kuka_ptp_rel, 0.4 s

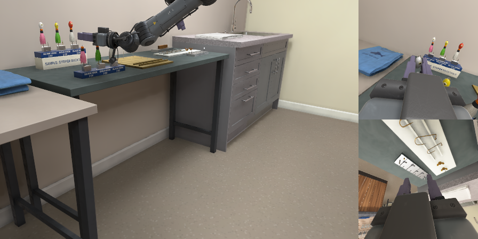R joints 90 67 -127 117 -81 -17 92, 261 -449 1003, -26 -31 -91, 77 -64 0, 45. L joints -44 11 16 100 9 34 23, 315 457 994, 98 17 7, 17 -99 0, 18. Torso joints 599. Base. Camera -564 1430 1099, 37 -86 -35, -91 -41 3

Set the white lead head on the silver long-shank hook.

R: PTP_REL {A1 0.05, A2 0.05, A3 0.00, A4 -0.02, A5 -0.04, A6 0.00, A7 -0.07}
L: PTP_REL {A1 1.08, A2 -0.31, A3 -0.43, A4 -2.07, A5 0.13, A6 1.27, A7 -0.24}
L: GRIP(0.2)
